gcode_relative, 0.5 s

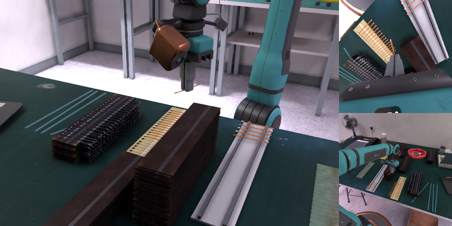R 464 -133 157, 0 1 -100, 46 89 1, 2. Camera 1165 100 470, -82 -33 -47, -37 93 1

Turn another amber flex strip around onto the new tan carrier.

G91 G1 X23.2 Y-51.4 Z-92.7 A-0.1 B0.0 C-48.6 S0.1
